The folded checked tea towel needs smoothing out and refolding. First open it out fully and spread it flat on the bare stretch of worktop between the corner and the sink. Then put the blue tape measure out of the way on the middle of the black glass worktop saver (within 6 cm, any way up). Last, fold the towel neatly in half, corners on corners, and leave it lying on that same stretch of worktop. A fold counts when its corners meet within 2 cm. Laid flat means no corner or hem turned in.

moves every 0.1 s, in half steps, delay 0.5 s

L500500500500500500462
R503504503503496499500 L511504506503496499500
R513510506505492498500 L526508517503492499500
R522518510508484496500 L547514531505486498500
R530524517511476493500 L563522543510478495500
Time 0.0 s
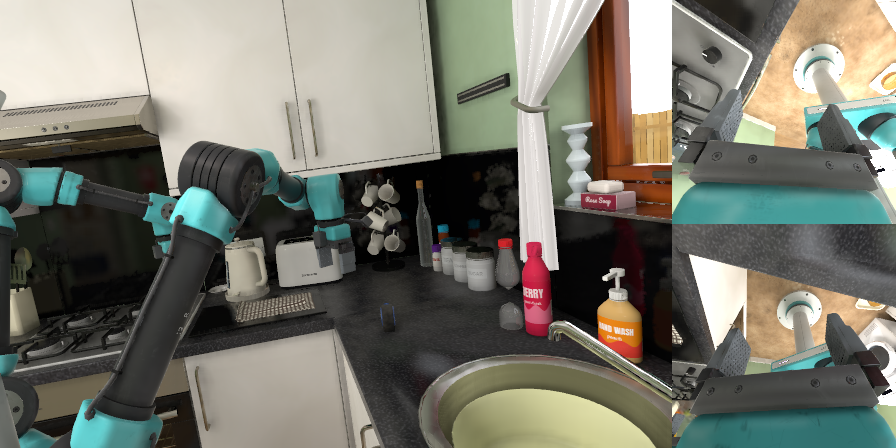C508 R494564505500600500554500416094 L376563544501600500554500416094

R536528519514472490500 L575526551513472494500
R539530522514470490500 L584528556515470494500
R537530521514470490500 L586528557515470494500
R537532521516470491500 L584528556515470493500
R538530519516470491500 L586528557515470493500
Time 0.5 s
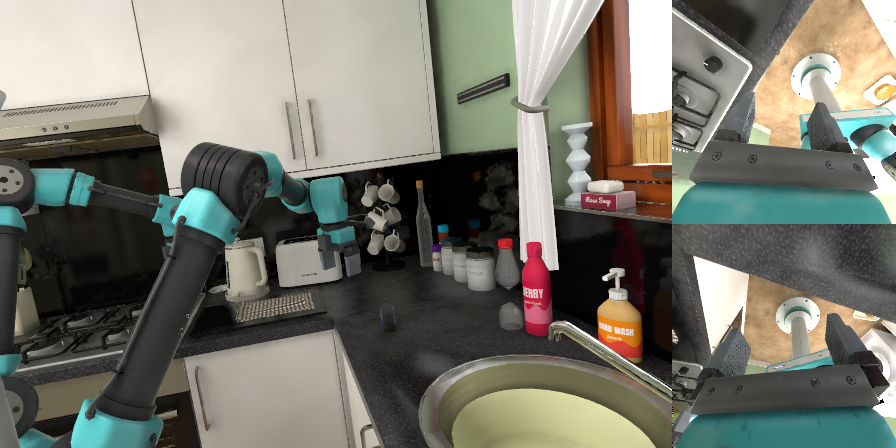C508 R498567507502600504561502421094 L383565549502600504561502421061

R537530521514470490500 L586528557515470493500
R539530522517470489500 L588528558515468493500
R537530521516470491500 L586528557515468493500
R536530519514470490500 L584528556515470493500
R537530521514470490500 L585530559515470493500
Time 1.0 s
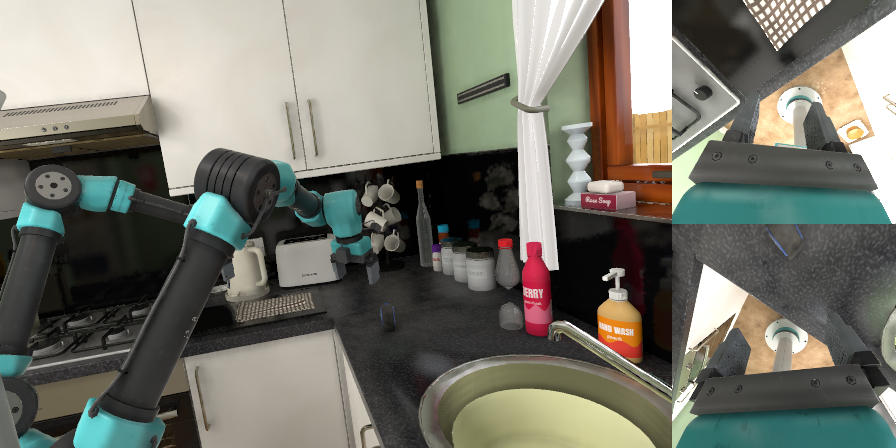C508 R508575513507598520581506442094 L405573564504598518581507442056

R535528521516472491500 L584526558515468493500
R533528520513472492500 L585528559515468493500
R527522514511478493500 L584526556515470493500
R519516511508484494500 L584528556515470493500
R511508506505492498500 L580526555515472494500
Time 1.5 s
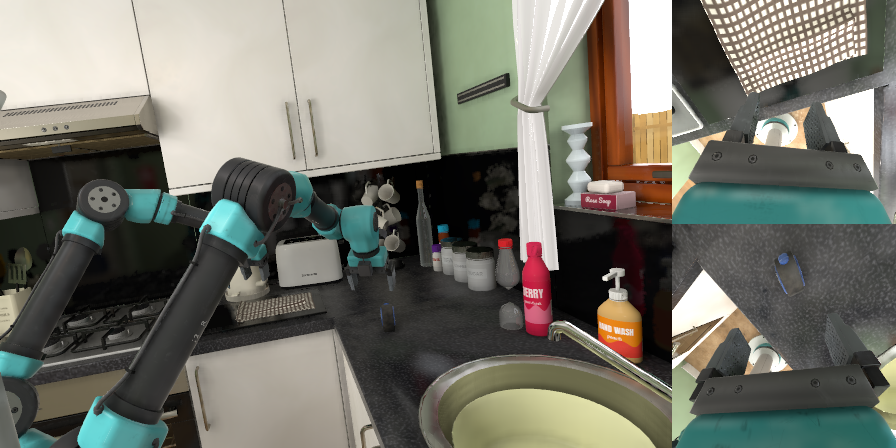C508 R518583519508593535595504469094 L428580580503595531595507469056

L574524551513474494500
L563520543512478496500
R499500502500500500500 L545514530510486497500
R500500500 L526508517505492498500
L510502508
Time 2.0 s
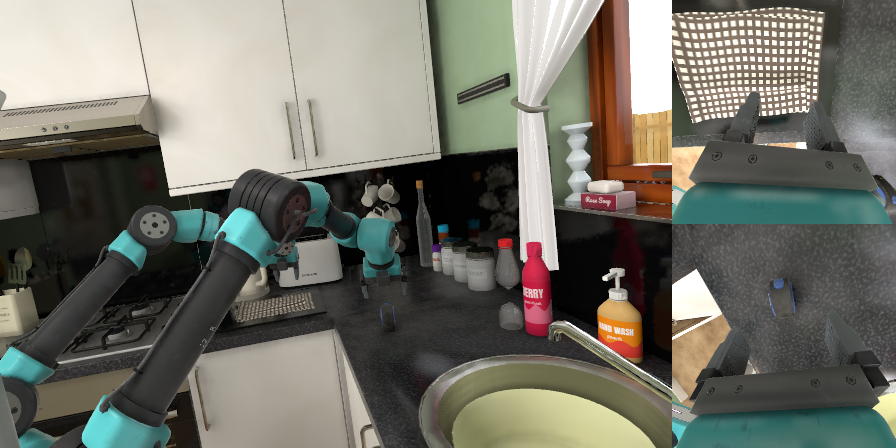C508 R525590523505589546599500489094 L451588596498590544600503498056

hold
hold
hold
R501518511 L497512509
R504538520 L493528519498500499500
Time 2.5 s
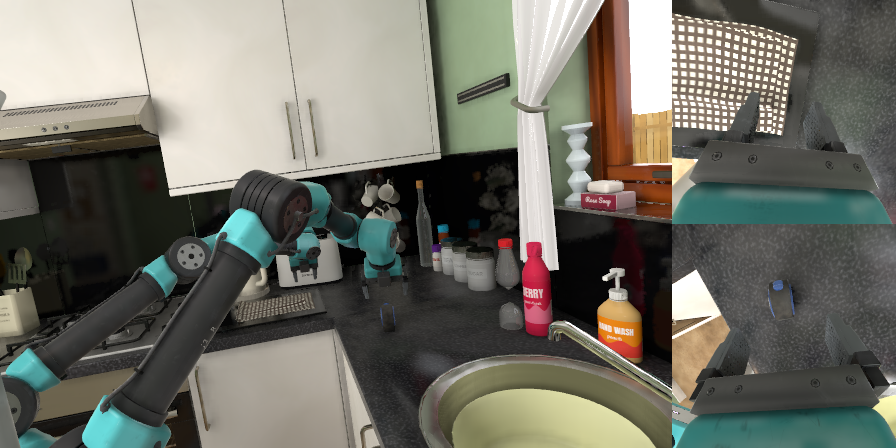C508 R525590523505588547599500489094 L463592605493587549599500513056

R504560531 L490550530496500501500
R507568536 L486560533
R506570538 L487566531496500499500
R504560531 L491556520
R504550527 L496548511
R504536518 L499532504500502500500
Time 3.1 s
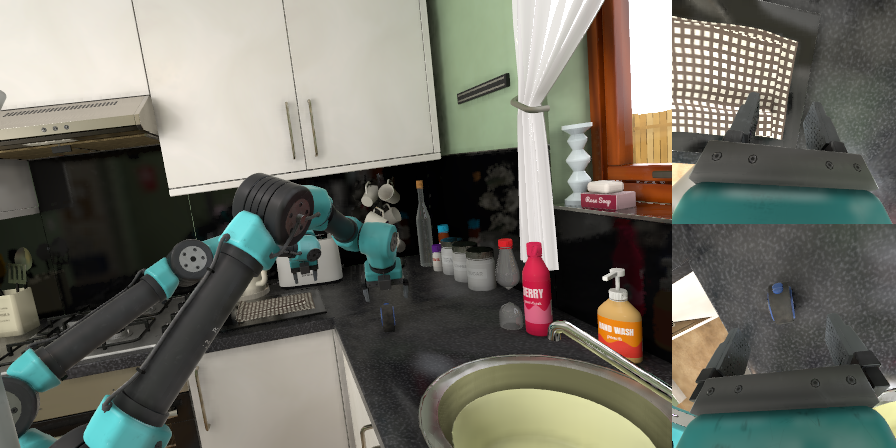C508 R526594526505588546599500489094 L462595607494587549599500513056

R501518509 L500518500
hold
R500498500
hold
hold
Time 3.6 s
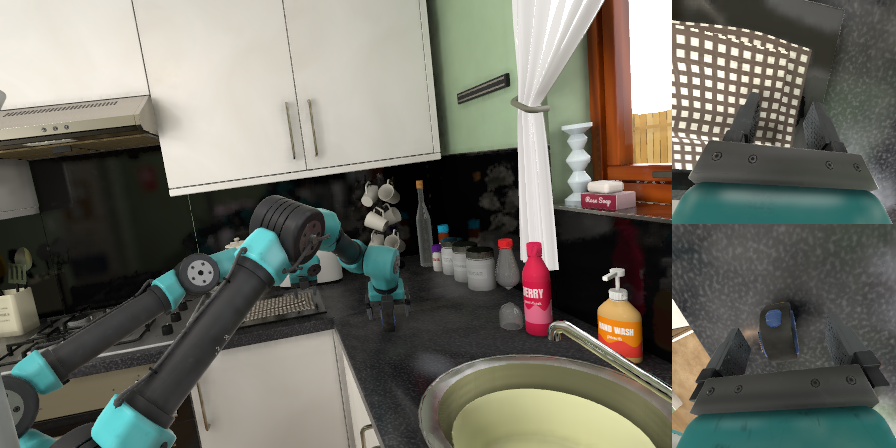C508 R527610535505588546599500489094 L459610614494588547599500513056

L500502500
L501504503
hold
L499506502
hold
hold
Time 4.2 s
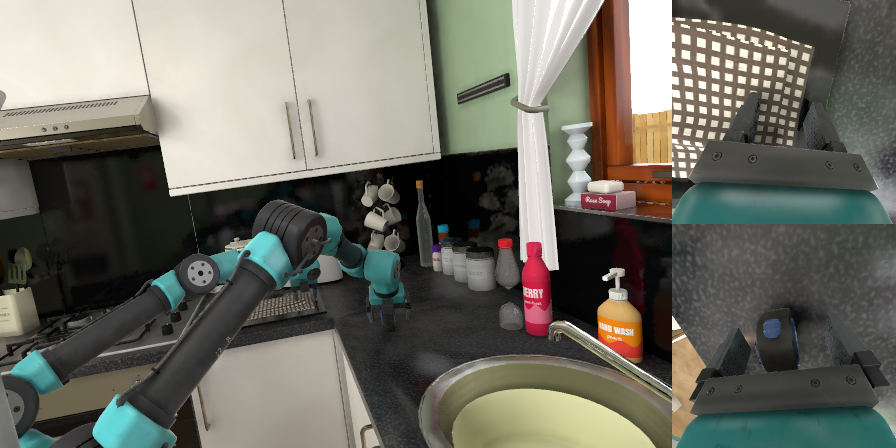C508 R527613536505588547599500489094 L459612614495588547599500512056

hold
R500500500500498500460 L499506502500500500460
R500500500500498500460 L499506502500500500460
R500500500500500500460 L500506500500500500460
R500500500500500500460 L502506501500500500490
R500500500500500500460 L502506501500500500490
R500502500500500500460 L500506500500500500490
R500502500500500500460 L499506502501500498490
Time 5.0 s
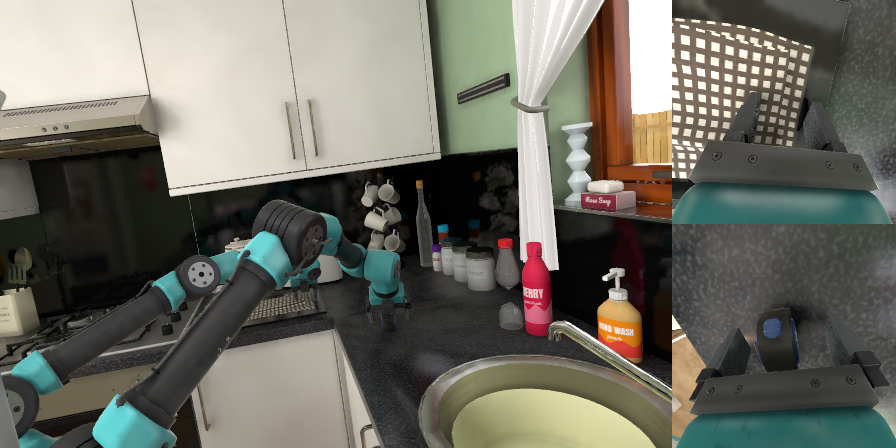C508 R527613536505588547599500490093 L459612614494588547599500512054

R500500500500500500460 L501506503501500498490
R502500501500500500461 L502506501500500500490
L500506500500500500492
R500500500 L500506500498500499494
hold
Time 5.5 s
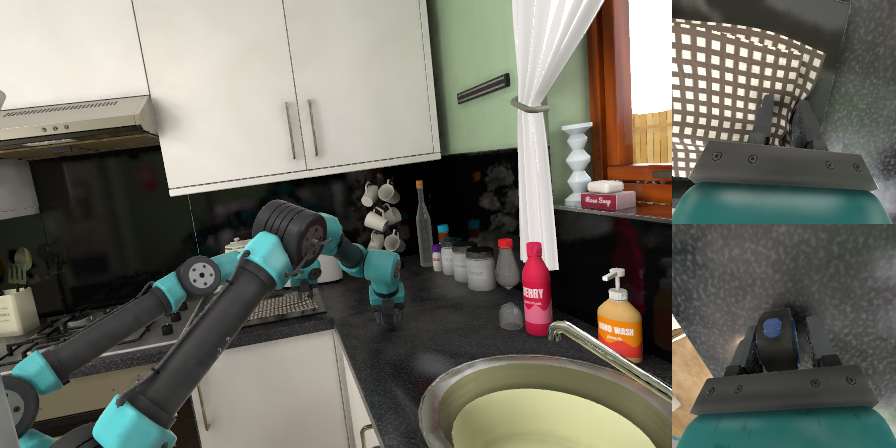C508 R527613536505588547599500490048 L459612614494588547599501512024

L500506500500500500500
hold
hold
hold
hold
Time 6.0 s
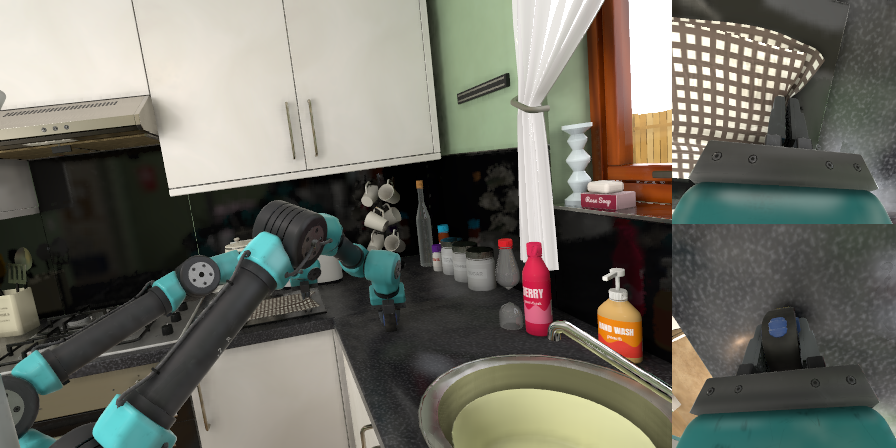C508 R527613536505588547599500490032 L459612614494588547599500512003

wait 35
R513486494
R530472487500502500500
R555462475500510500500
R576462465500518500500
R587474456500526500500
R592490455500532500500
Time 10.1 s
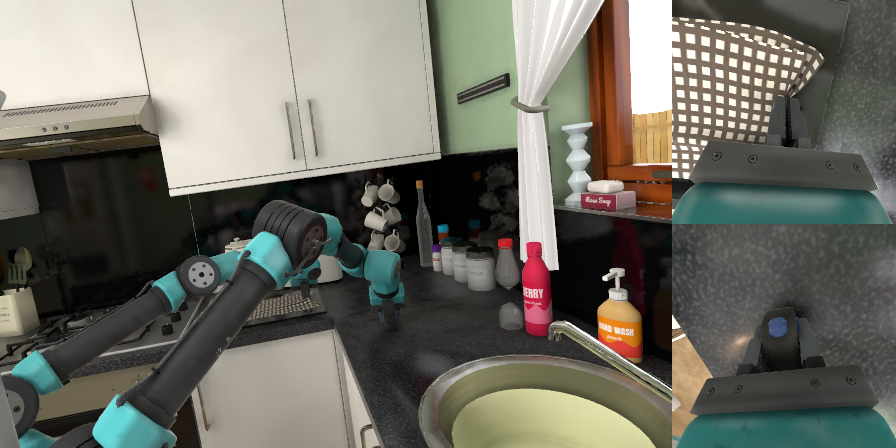C508 R527613536504588547600500490032 L459612614494588547599500512003

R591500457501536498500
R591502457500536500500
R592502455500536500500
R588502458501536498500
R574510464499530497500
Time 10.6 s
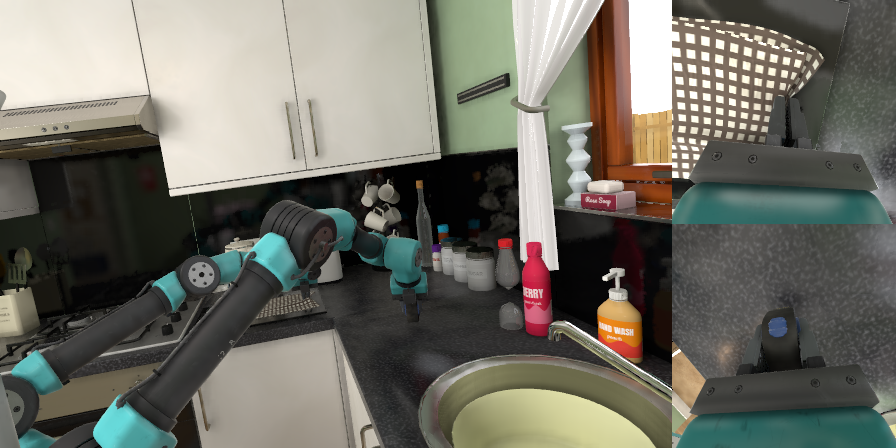C508 R545605527512588545597500474032 L459612614494588547599500512003

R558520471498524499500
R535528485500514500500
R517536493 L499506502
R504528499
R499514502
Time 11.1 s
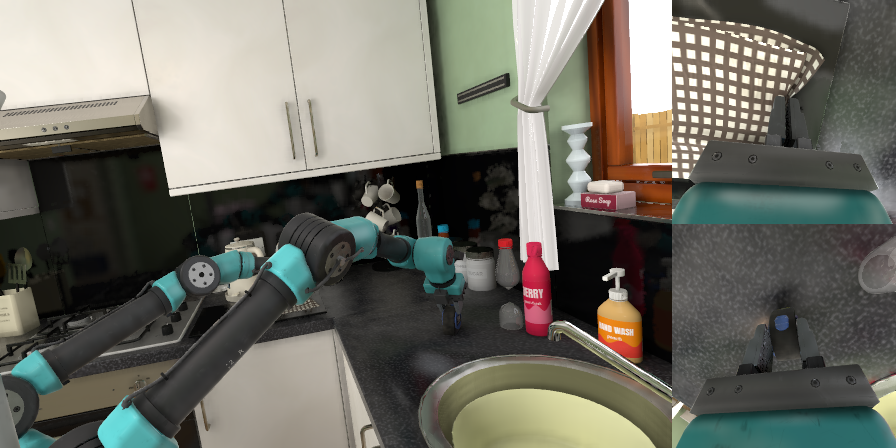C508 R570605516526588539583500444032 L459612614494588547599500512003

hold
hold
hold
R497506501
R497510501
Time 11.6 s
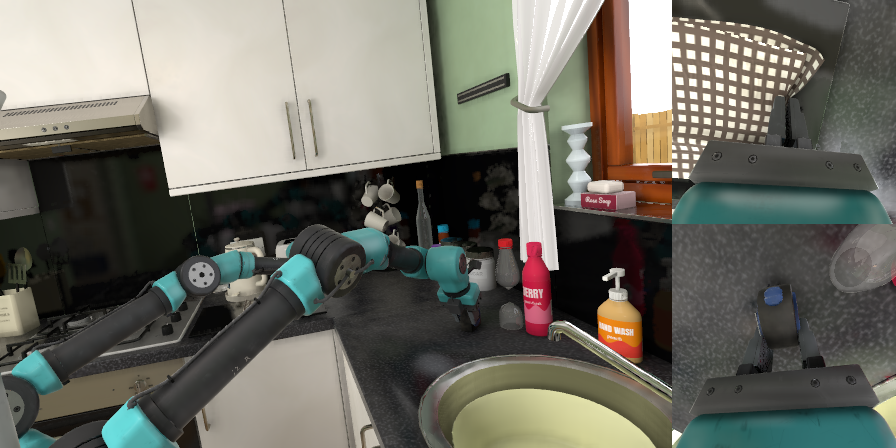C508 R577611513529588536578500437032 L459612614494588547599500512003

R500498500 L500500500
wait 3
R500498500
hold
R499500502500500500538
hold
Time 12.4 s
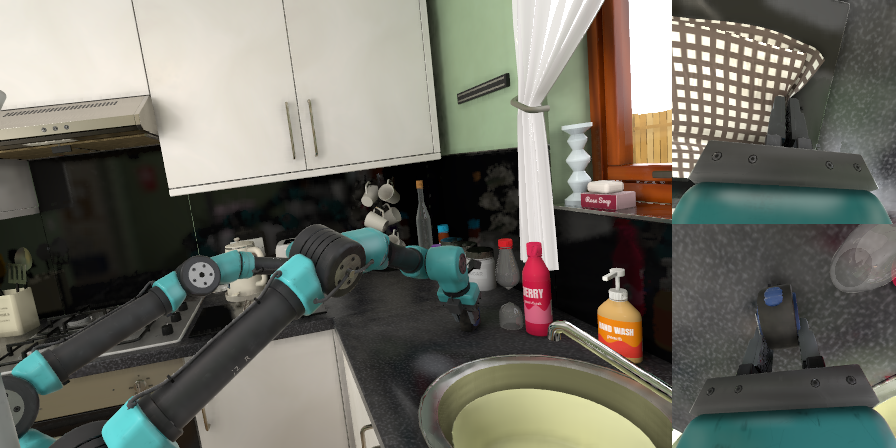C508 R576611513529588536578500437032 L459612614494588546599500512003

hold
hold
hold
hold
hold
hold
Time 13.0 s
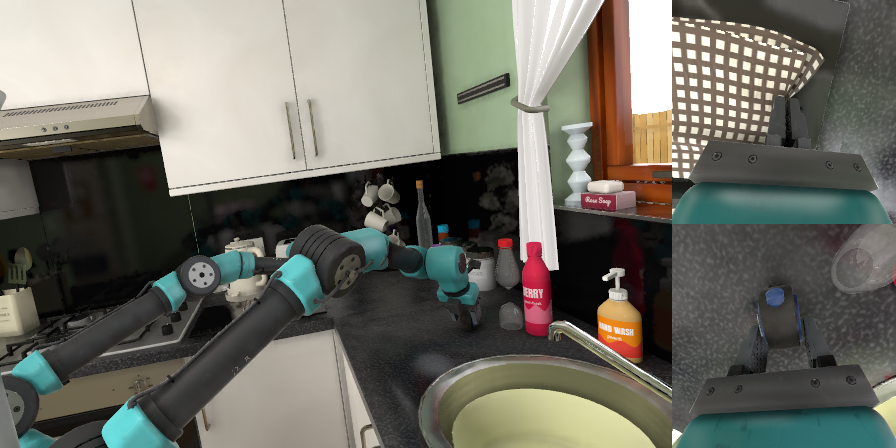C508 R576611513529588536578500437050 L459612614494588547599500512003

R496482494 L516498503504502495500
R489462488 L537494504509506492500
R483434481 L559490495512514489500
R479420474 L575490486513520486500
R474414457497500501500 L581492475513526486500
R470428439494500504500 L581494469513530487500
